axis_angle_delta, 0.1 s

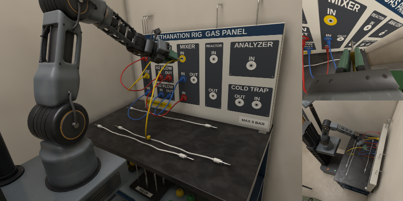R 619 -41 354, 75 -49 -43, -17 -79 59, 14. Base. Camera -157 -483 485, 74 57 -35, 58 -81 -10

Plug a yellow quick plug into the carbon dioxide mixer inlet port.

position: 3.5 2.3 -1.1; rotation: 0.54 -0.13 0.83 8.5; gripper: 0.0
base: 0.0 0.0 0.0
